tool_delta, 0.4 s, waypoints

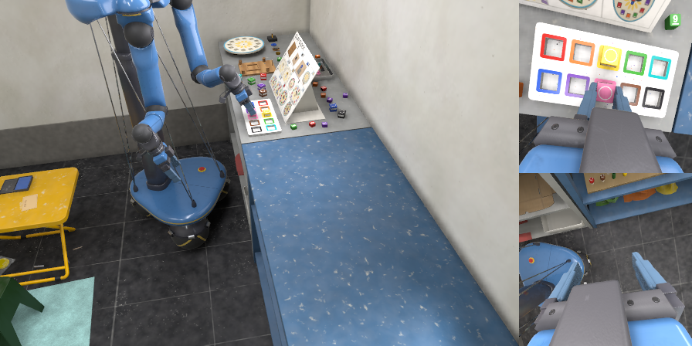R -388 1111 1385, 43 90 6, 14 0 -99, 94. L -78 1055 1754, 43 90 7, 16 0 -99, 32. Base. Camera 1884, -3 63 77, 100 4 0

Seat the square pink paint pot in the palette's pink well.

R500500500 L496500509500500500468 B500500500
